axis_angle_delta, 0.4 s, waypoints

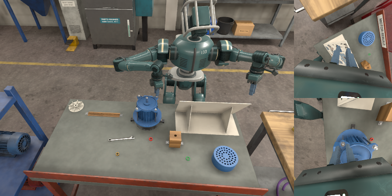R 344 -241 986, 0 0 -100, 95 32 0, 19. L 416 311 1087, 26 6 -96, 76 -63 17, 19. Base. Camera 1276 -222 1839, -72 -6 -69, -8 100 -1

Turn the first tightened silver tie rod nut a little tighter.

right position: 0.0 0.0 -1.1; rotation: 0.04 -0.13 -0.99 0.2; gripper: 1.6
left position: 0.0 0.0 0.0
base: 0.0 0.0 0.0
